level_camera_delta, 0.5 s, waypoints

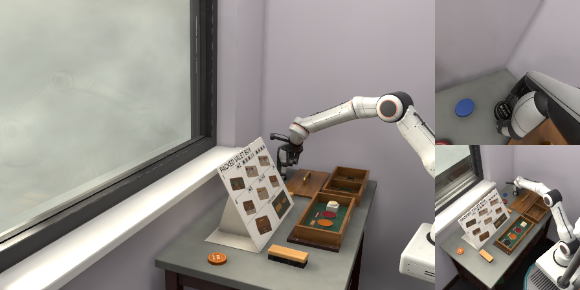R 298 682 1911, -13 99 0, -2 0 100, 34, tips 21 27 176, 21 102 178, 9 61 94, -14 58 85, -30 58 76. Base. Camera 703, 0 27 96, 100 -1 0

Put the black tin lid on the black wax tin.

R507449438501500500485t501506499i501496499m500502500r500502498l500500499 B500500500
